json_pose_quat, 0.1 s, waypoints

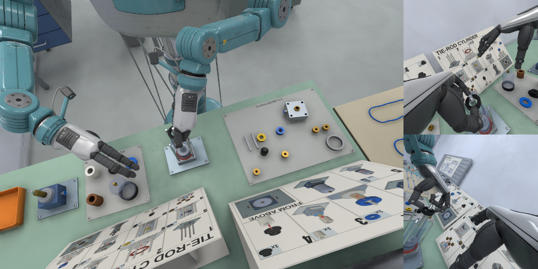R 524 -1 203, 4 47 -88, 44 78 44, 96, tips 15 -12 123, 21 106 124, 4 106 125. L 429 103 169, 10 -38 -92, -97 -25 0, 18, tips 17 -23 107, 17 -68 108, 6 -44 68. Base. Camera 658 256 669, -42 -15 -90, -14 99 -10
{"right": {"position": [0.524, -0.001, 0.203], "rotation": [0.035, -0.226, -0.944, -0.240], "gripper": 0.096, "thumb": [0.015, -0.012, 0.123], "index": [0.021, 0.106, 0.124], "middle": [0.004, 0.106, 0.125]}, "left": {"position": [0.429, 0.103, 0.169], "rotation": [0.123, 0.776, -0.599, 0.157], "gripper": 0.018, "thumb": [0.017, -0.023, 0.107], "index": [0.017, -0.068, 0.108], "middle": [0.006, -0.044, 0.068]}, "base": [0.000, 0.000, 0.000]}

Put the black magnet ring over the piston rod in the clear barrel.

{"left": {"position": [0.429, 0.102, 0.151], "rotation": [0.122, 0.779, -0.594, 0.158], "gripper": 0.014, "thumb": [0.016, -0.025, 0.106], "index": [0.017, -0.064, 0.106]}}
